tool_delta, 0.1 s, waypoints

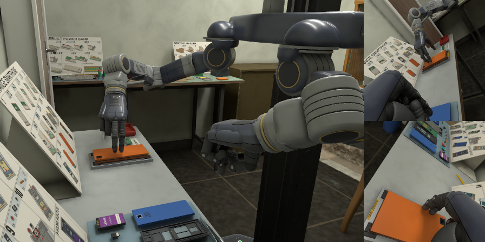R -178 330 831, -5 100 3, 15 3 -99, 91, tips 15 -6 124, 24 100 125, 6 100 125, -10 40 66, -22 39 60. L 82 246 489, -22 94 26, 62 34 -70, 0, tips 21 -44 81, 17 -48 125, 6 -44 75, -10 -40 66, -22 -39 60. Base. Camera 380, 1 30 95, 100 -3 0

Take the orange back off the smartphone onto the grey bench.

R493496512501499500501t500499500i500499500m500499500r500500500l500500500 L500499500t500500500i500499500m500500500r500501500l500501500 B500500500
